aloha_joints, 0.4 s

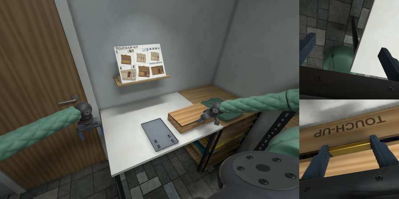R joints 55 102 -92 101 83 -26 14, 503 -848 97, 44 -7 -89, 16 99 0, 70. L joints 74 20 -87 90 75 -87 -121, 787 -64 162, 0 0 -100, -18 -98 0, 110. Torso joints 801. Base. Head -35 32. Camera 135 -59 781, 69 -48 -54, -57 -82 0
[1.296, 0.355, -1.525, 1.569, 1.307, -1.512, -2.107, 1.00, 0.957, 1.779, -1.611, 1.755, 1.440, -0.455, 0.245, 0.64, 0.801, 0.000, 0.000, 0.000, -0.611, 0.560]

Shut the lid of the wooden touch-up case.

[1.296, 0.354, -1.525, 1.567, 1.307, -1.512, -2.107, 1.00, 0.950, 1.775, -1.629, 1.752, 1.410, -0.395, 0.272, 0.60, 0.801, 0.000, 0.000, 0.000, -0.609, 0.560]
